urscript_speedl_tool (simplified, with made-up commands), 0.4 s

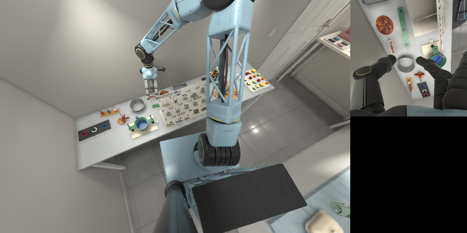R -163 678 607, 0 100 -2, 6 -2 -100, 49, tips 0 -44 176, 30 125 157, 0 29 178, -30 125 157. Base. Camera 984, 0 89 45, 100 0 0

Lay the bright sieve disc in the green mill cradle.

speedl(in_tool([0.133, -0.192, 0.021, 0.00, -0.01, 0.21]), a=5)
rq_move(197)
set_thumb([0.000, 0.010, -0.003])
set_index([0.000, -0.004, 0.004])
set_middle([0.000, -0.018, -0.005])
set_ring([0.000, -0.006, 0.005])
set_base([0.000, 0.000, 0.000])
